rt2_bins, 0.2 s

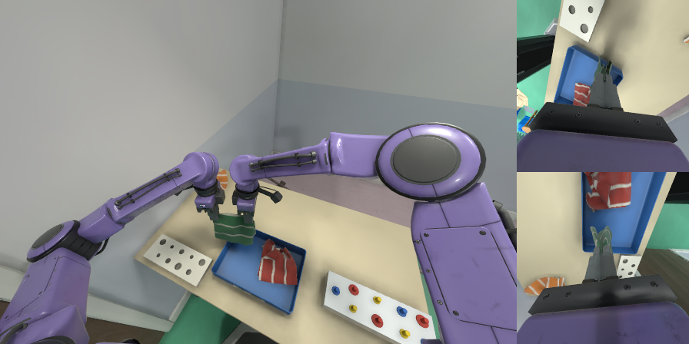R 440 54 1017, -11 1 -99, -99 6 11, 4. L 444 171 1017, -11 -3 -99, 99 -5 -10, 3. Base. Head 3 44. Camera 132 4 1536, 72 4 -70, 5 -100 0

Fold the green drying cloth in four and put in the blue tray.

0 128 128 128 128 128 128 252 128 128 128 128 128 128 251 132 128 105 128 128
